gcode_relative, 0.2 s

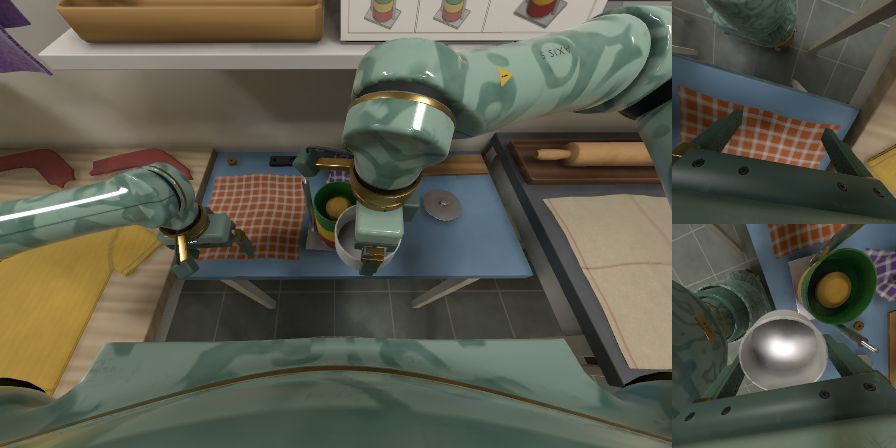R 313 -51 191, 0 -1 -100, 100 -10 1, 100. L 345 249 45, -1 0 -100, -5 100 0, 110. Base. Camera 160 0 506, 48 0 -88, -1 -100 0

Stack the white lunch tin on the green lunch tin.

T1 G91 G1 X5.8 Y27.1 Z0.7 A0.0 B-0.1 C2.8 S95.9
